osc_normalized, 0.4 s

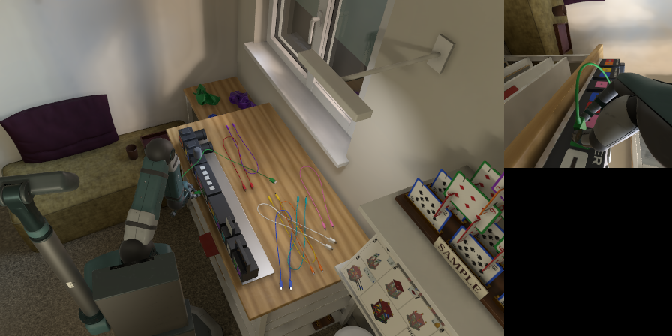R 496 -264 842, 18 -66 -73, 98 19 6, 9, tips 13 26 125, 16 56 126, 6 45 62. Base. Camera -682 -132 2351, 63 -22 -75, -29 -96 4

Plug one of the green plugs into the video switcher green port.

[0.007, -0.049, -0.003, -0.017, 0.048, 0.003, 1.00, 0.000, 0.000, 0.000, 0.000, 0.000, 0.000, 0.000, 0.000, 0.000, 0.001, 0.000, 0.001]
